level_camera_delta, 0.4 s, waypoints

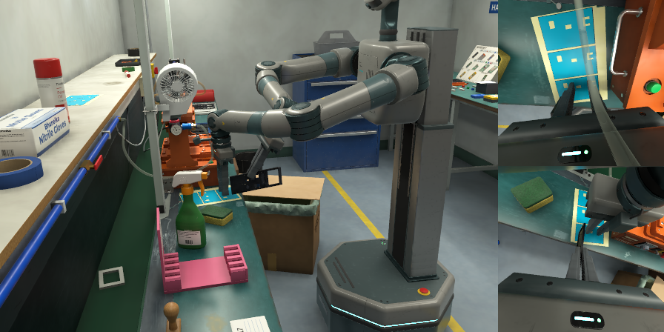R -11 549 1478, -49 87 1, -25 -15 95, 5. L -113 619 1503, 0 100 0, -32 0 95, 31. Base. Camera 632, -1 33 94, 100 3 0

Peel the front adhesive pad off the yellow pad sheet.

R499500500500500500495 L501507499500500499501 B500500500
